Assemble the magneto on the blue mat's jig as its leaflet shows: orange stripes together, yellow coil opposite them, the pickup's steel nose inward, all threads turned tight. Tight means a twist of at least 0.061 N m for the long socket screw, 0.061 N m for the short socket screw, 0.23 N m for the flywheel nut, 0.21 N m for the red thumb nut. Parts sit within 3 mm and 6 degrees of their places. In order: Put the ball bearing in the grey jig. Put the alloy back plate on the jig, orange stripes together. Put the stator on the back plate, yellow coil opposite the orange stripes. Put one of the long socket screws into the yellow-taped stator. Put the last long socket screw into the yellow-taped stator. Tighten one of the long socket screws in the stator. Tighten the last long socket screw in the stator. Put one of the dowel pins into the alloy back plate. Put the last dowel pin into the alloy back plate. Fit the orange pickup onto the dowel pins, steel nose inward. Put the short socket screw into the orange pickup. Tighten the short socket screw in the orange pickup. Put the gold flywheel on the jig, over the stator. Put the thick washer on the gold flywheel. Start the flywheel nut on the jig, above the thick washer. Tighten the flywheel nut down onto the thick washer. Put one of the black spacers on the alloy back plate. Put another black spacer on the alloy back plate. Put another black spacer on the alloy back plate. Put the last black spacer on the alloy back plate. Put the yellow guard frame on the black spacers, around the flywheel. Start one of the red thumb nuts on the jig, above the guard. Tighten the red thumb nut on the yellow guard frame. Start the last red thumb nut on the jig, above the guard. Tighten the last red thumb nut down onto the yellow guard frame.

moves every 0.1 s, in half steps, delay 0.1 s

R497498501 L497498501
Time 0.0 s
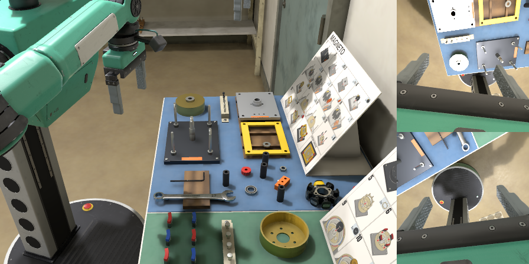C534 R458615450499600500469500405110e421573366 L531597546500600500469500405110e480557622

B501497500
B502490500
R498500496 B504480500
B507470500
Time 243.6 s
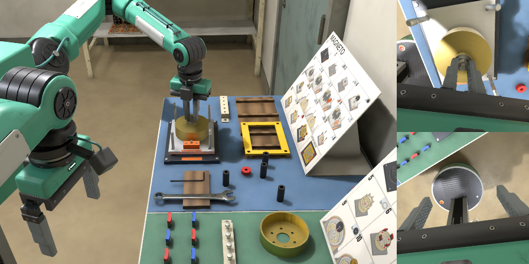C534 R449615355499600500469500405110e413575271 L491663505500600500591500458016e426587567

L498496499498616499500
L498496499498614499500
L498496499501614498500
L498496499501614498500
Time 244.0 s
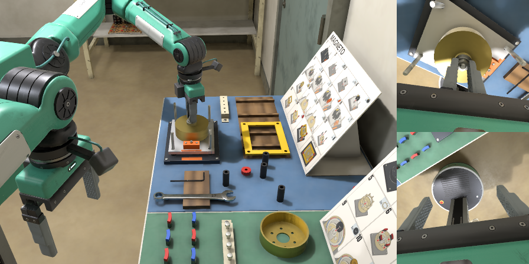C534 R449615355499600500469500405110e413575271 L492664505500600500525500403016e426586567

L498496499501614498500e502510501
L498496499501614498500
L498496499498614499500
L498496499498614499500
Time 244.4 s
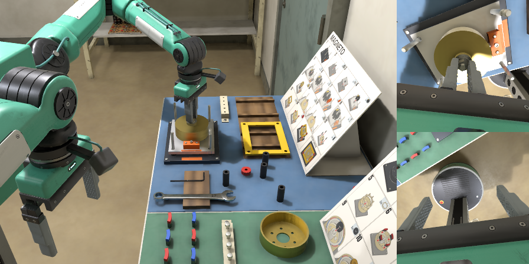C534 R449615355499600500469500405110e413575271 L492664505500600500442500419016e426587567

L498496499501614498500
L498496499501614498500
L498496499501614498500
L500496500499614497500
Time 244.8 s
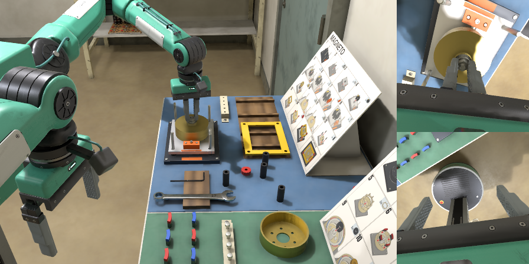C534 R449615355499600500469500405110e413575271 L491664505499600500400499503016e426587567

L500496500499614497500
L500496500499614497500
L500496500499608497500
L500496500499582497500
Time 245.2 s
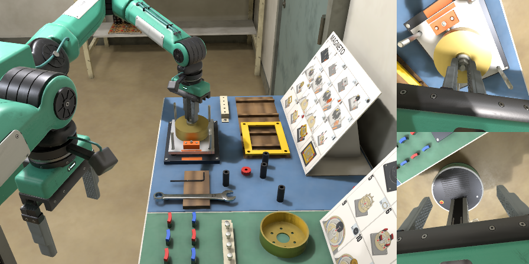C534 R449615355499600500469500405110e413575271 L491664505499600500429500571016e426587567

L498498499500492500500
hold
hold
hold
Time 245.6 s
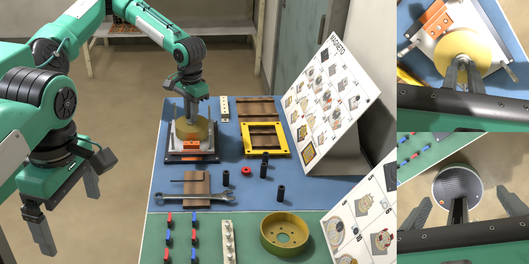C534 R449615355499600500469500405110e413575271 L491664505499600500434500575016e426586567

hold
L498496499501512498500
L500496500501528498500
L500496500501536498500
L500496500501538498500
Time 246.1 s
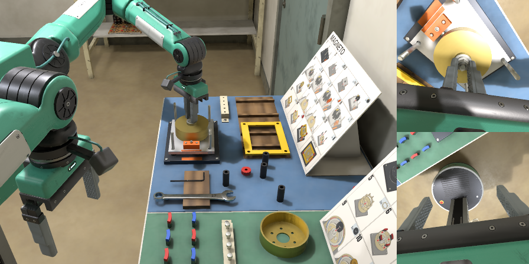C534 R449615355499600500469500405110e413575271 L491664505499600500441499581016e426586567

L500496500499532497500
L500496500499524497500
L498496499500518500500
L498496499500514500500
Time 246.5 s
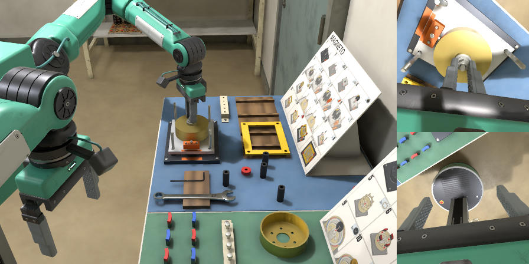C534 R449615355499600500469500405110e413575271 L491664505500600500461500592016e426586567

hold
hold
L498496499499504497512
hold
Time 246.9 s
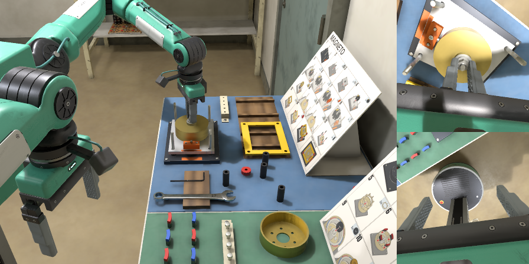C534 R449615355499600500469500405110e413575271 L491664505499600500464500593016e426586567

L498496499500504500500
hold
L498496499
L496486499
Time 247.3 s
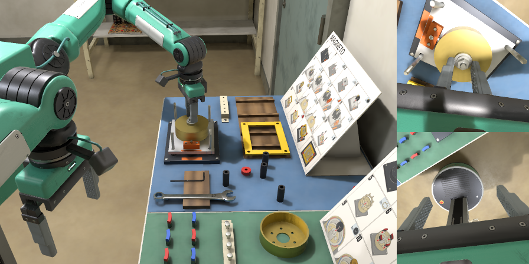C534 R449615355499600500469500405110e413575271 L492663505500600500466500594028e426586567

L498474496500498500500
L507468478500484500500
L519468457500468500503
L532476427500450500500
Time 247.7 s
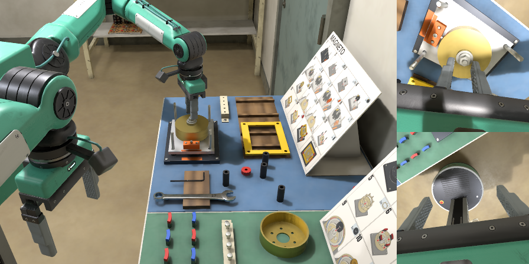C534 R449615355499600500469500405110e413575271 L493658502500600500458500591028e430592566

L543484404500432500500
L550492389500422500500e627664426
L553498381500418500500e628632403
L551506380500416500500e617580398
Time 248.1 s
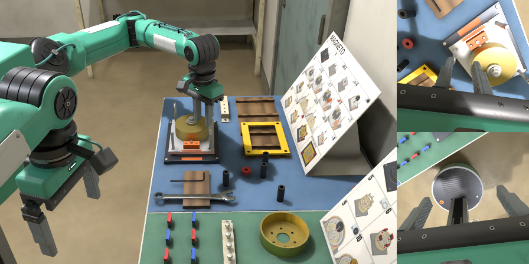C534 R449615356499600500469499405110e414576271 L504656481500600499418500558031e455623553

L548518385500420500503e598536407
L538536407501434498500e570526424
L528552432501452498500e543530442
L515550464500474500500e519530465
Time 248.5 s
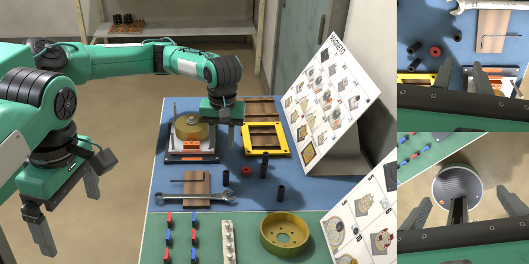C534 R449615355499600500469500405110e413575271 L513660461500600500401500511034e469629539

L504534486498490499500e502518489
L499518497e498506499
Le498504499
L497498501500500500500
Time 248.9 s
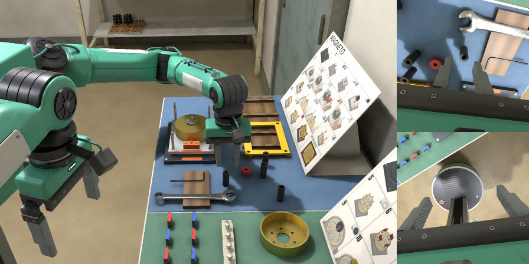C534 R449615355499600500469500405110e413575271 L516669456500600500400500499034e471633535

hold
L497500501
L496508499
L496518499
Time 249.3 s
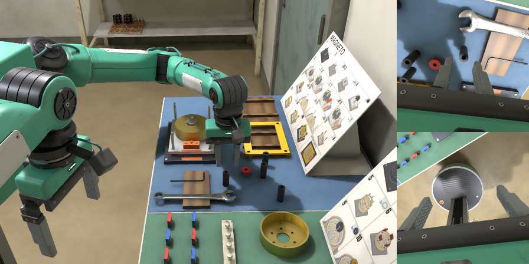C534 R449615355499600500469500405110e413575271 L516669456500600500400500499034e471633535

L496530499
L496536499
L498530499
L498522499
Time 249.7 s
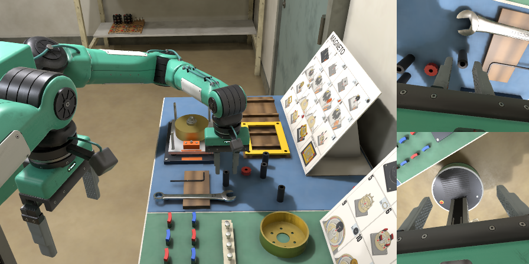C534 R449615355499600500469500405110e413575271 L515676456500600500400500499034e470635535

L497510501
hold
L498498499
L498498499500502500466
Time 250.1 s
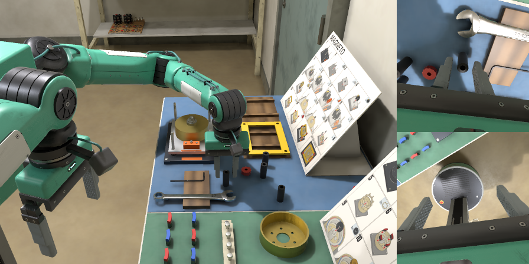C534 R449615355499600500469500405110e413575271 L515678456500600500400500499034e469636535

hold
hold
hold
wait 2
L497486501
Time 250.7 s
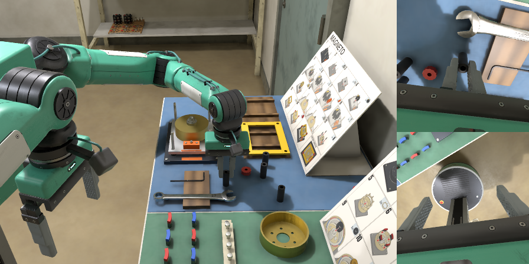C534 R449615355499600500469500405110e413575271 L515678456500600500400500500016e470636535

L497470501
L493444503
L486422510
L469410525e498454525
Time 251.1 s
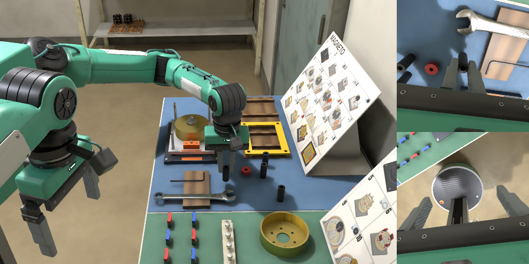C534 R449615355499600500469500405110e413575271 L515669456500600500400500500016e470632536

L448410542e480434547
L427432559e454436565
L414458570
L408482576
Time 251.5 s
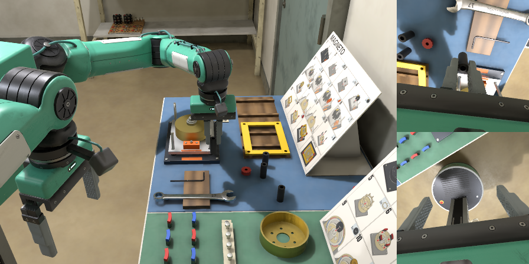C534 R449615355499600500469500405110e413575271 L504654465500600500400500499016e465621545

L407494577
L414500570
L428502557
L450504539
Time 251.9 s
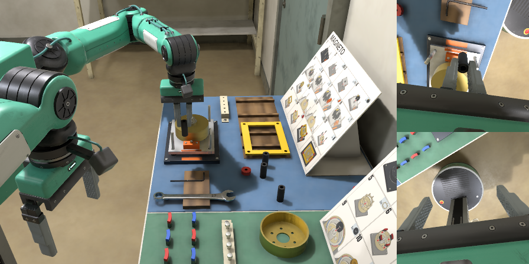C534 R449615356499600500469500405110e413575271 L483652482500600500400500499016e437601564

L470506523
L486504510500500500500
hold
hold
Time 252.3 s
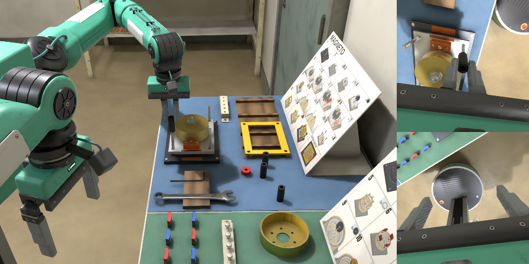C534 R449615355499600500469500405110e413575271 L478653486500600500400500499016e431596566

hold
hold
L496502499
L496508499
L498510499
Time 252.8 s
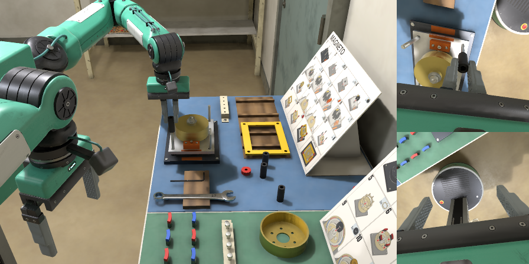C534 R449615355499600500469500405110e413575271 L478654487500600500400500499016e431596567

L498506499
hold
hold
hold
L496514499
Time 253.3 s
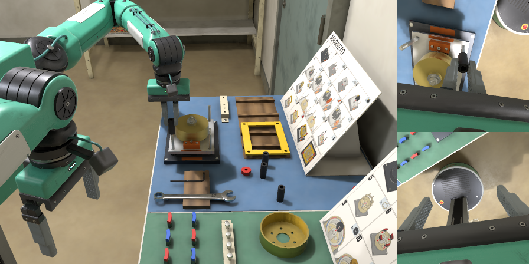C534 R449615355499600500469500405110e413575271 L478655486500600500400500499016e431596566

L497530501
L498548499
L497558498
L498546499
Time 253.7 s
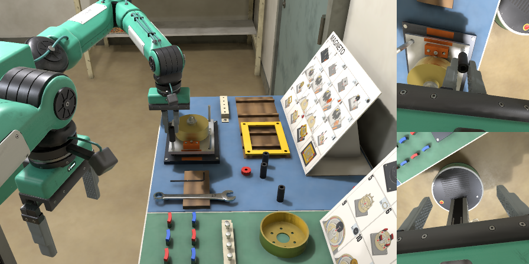C534 R449615355499600500469500405110e413575271 L478665486500600500400500499016e432597566

L498528499
L497512498
hold
hold
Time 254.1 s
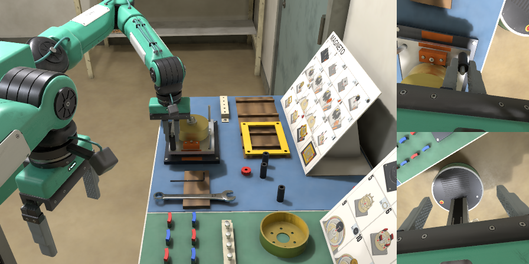C534 R449615355499600500469500405110e413575271 L478670486500600500400500499016e433598566

L497498501500500500514
hold
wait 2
L498496499
L498482499
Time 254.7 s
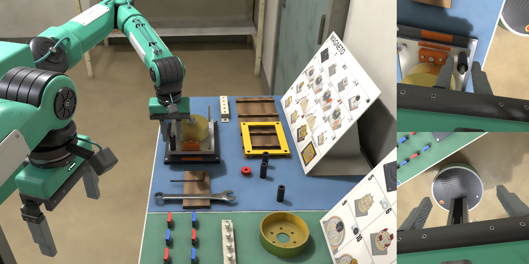C534 R449615355499600500469500405110e413575271 L477670487500600500400500499030e433598566

L501466496
L516448487
L537438474
L567446454
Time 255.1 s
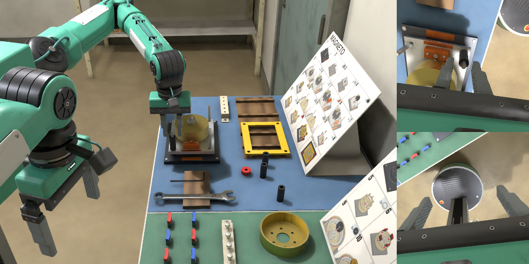C534 R449615355499600500469500405110e413575271 L480661485500600500400500499030e437602565

L593460437
L606474429
L608484425
L606492424e603548403
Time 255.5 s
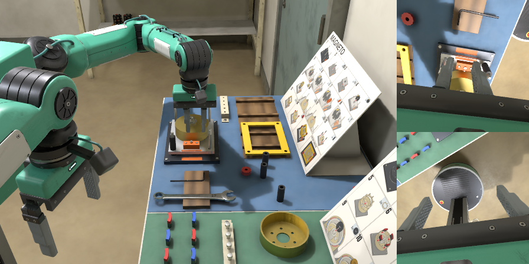C534 R449615355499600500469500405110e414575271 L498654474499600500400499499030e455617554

L606496424501500498503e592512410
L606502424e582490413
L608508425e575492410
L607518427
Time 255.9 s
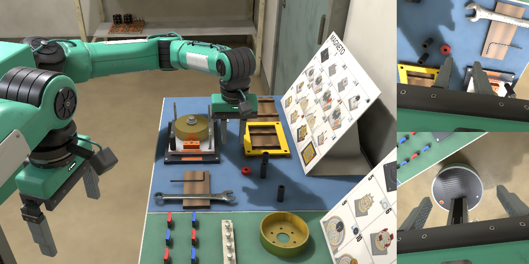C534 R449615355499600500469500405110e413575271 L525653456499600500400499499033e480622529

L603530429
L586546440
L564558454
L536554476
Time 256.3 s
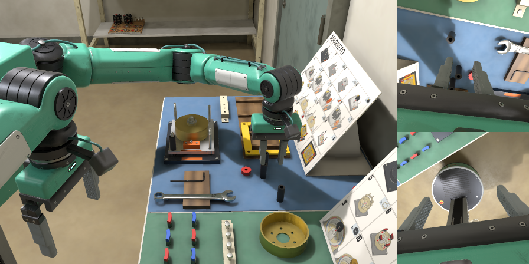C534 R449615355499600500469500405110e413575271 L546661442499600500400499499033e490625511

L514540493
L503520499
hold
hold
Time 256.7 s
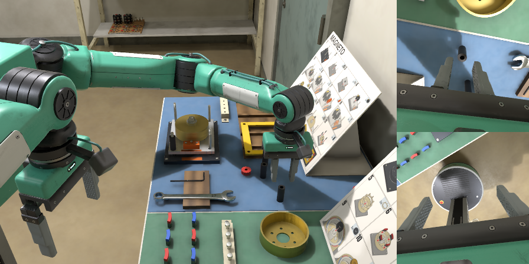C534 R449615355499600500469500405110e413575271 L550668440499600500400499499033e490627509

hold
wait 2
L499498502
L498498503
hold
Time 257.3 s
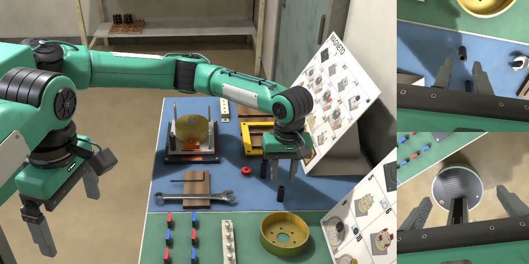C534 R449615355499600500469500405110e413575271 L550669440500600500400500499033e490627509

hold
hold
L498508499
L500520500500502500500
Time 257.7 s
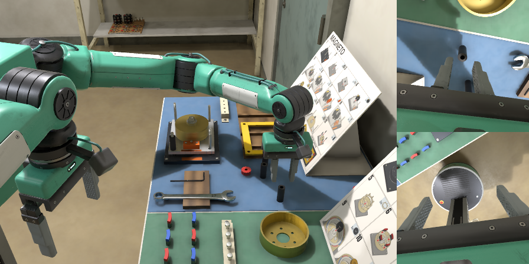C534 R449615355499600500469500405110e413575271 L550669440500600500400500499033e490627509

L500530500
L498534499
L497530501
L497522501
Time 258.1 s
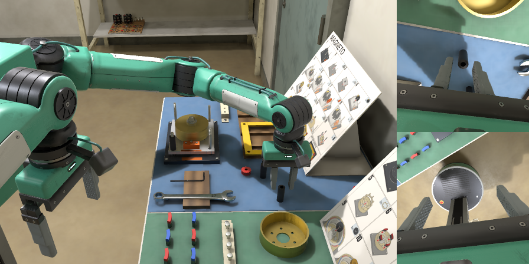C534 R449615355499600500469500405110e413575271 L550677440500600500400500500033e489631509

hold
L498500499
L498498499500500500467
hold
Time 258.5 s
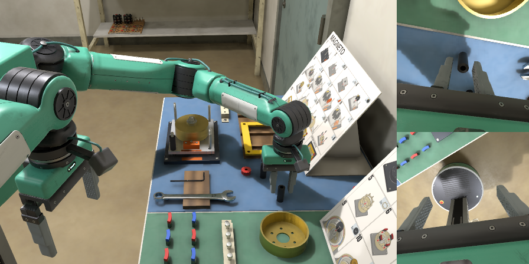C534 R449615355499600500469500405110e413575271 L550678440500600500400500500025e489631509

hold
hold
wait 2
L497484501
L496466502
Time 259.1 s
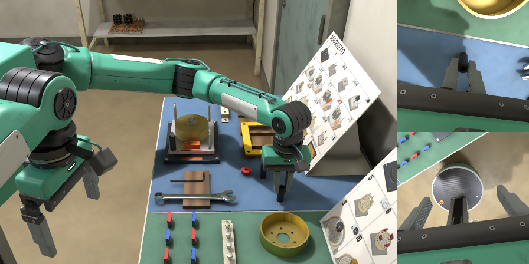C534 R449615355499600500469500405110e413575271 L550678440500600500400500500016e489631509

L494440506
L487418513e503466514
L469406532e494462534
L449408550500500500500e482464555
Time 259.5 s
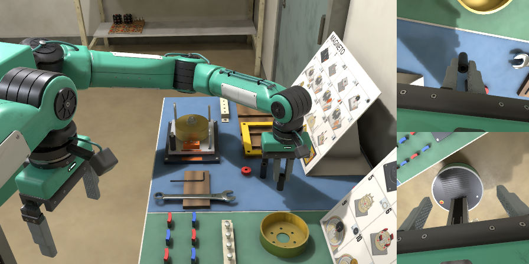C534 R449615355499600500469500405110e413575271 L549666442500600500400500500016e489626511

L433428571
L423450583e451470590
L417472589e439464599
L413488591e427472598
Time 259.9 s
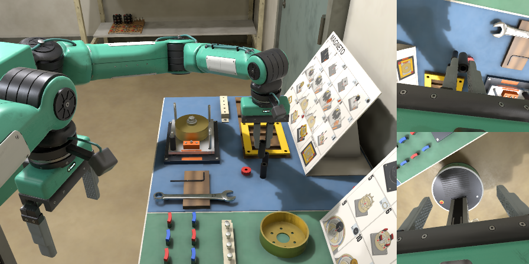C534 R449615355499600500469500405110e413575271 L535651456501600500400501500016e481619528

L411498590e417478596
L412500588e412472588
L421502582
L432502570
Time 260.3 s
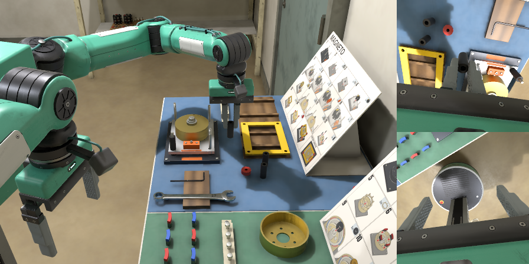C534 R449615355499600500469500405110e413575271 L516649475501600500400501500016e463612549

L452504547
L472504527
L485502512
hold
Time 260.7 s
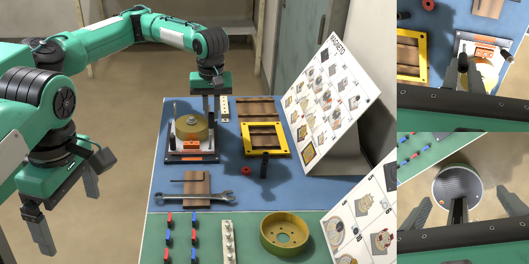C534 R449615355499600500469500405110e413575271 L505650487500600500400500500016e448607559

L498498499
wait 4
L497498498
hold
hold
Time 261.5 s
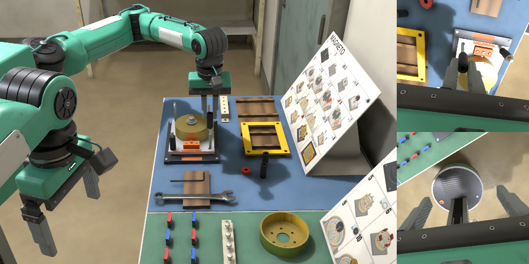C534 R449615355499600500469500405110e413575271 L505651486500600500400500500016e448607559

hold
L498498499
L498500499501500498500
L498506499
L498510499
L498508499
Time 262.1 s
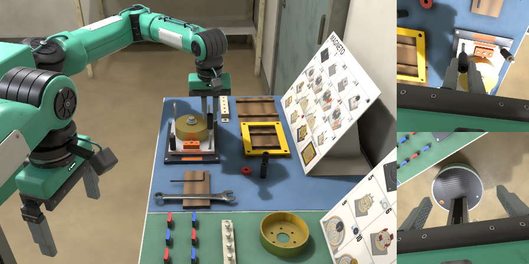C534 R449615355499600500469500405110e413575271 L505652486500600500400500500016e448607559

hold
hold
hold
L497506498
L497520498
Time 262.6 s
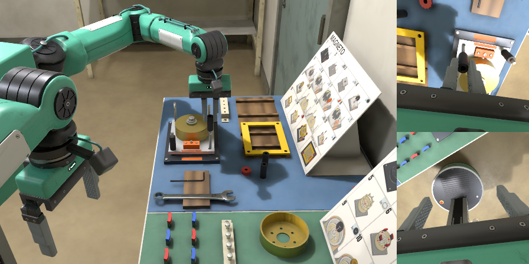C534 R449615355499600500469500405110e413575271 L505653486500600500400500500016e448607559

L498540499
L498552499
L497554501
L498546499
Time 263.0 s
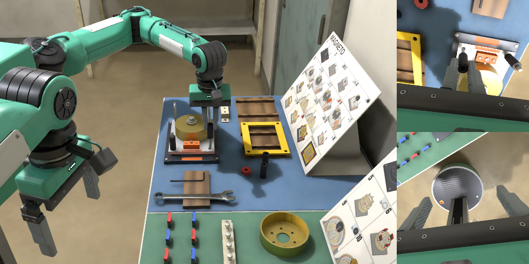C534 R449615355499600500469500405110e413575271 L505663486500600500400500500016e448609559

L498532499
L497520498
L497508498
hold
